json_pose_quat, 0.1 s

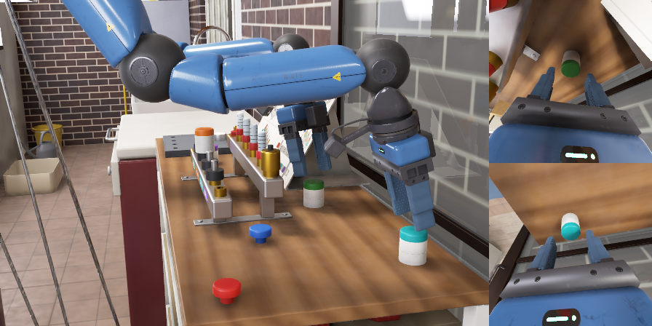R 630 -382 977, 26 0 -97, 1 100 0, 58. L 567 -91 976, 13 -23 -96, 87 50 0, 58. Base. Camera 245 -1114 1261, 17 95 -25, 98 -19 -2
{"right": {"position": [0.630, -0.382, 0.977], "rotation": [0.132, 0.005, 0.991, 0.001], "gripper": 0.058}, "left": {"position": [0.567, -0.091, 0.976], "rotation": [0.115, 0.496, 0.858, -0.066], "gripper": 0.058}, "base": [0.000, 0.000, 0.000]}

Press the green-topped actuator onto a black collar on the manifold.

{"right": {"position": [0.630, -0.382, 0.976]}}
